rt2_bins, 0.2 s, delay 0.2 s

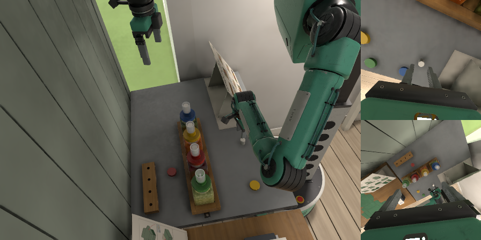R 593 187 613, 0 0 -100, -20 -98 0, 110. L 290 145 103, 0 0 -100, 32 -95 0, 36. Base. Camera 430 874 1062, 11 -65 -75, -99 -2 -13

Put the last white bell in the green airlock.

0 128 128 128 128 128 128 0 128 128 125 128 128 128 172 128 128 128
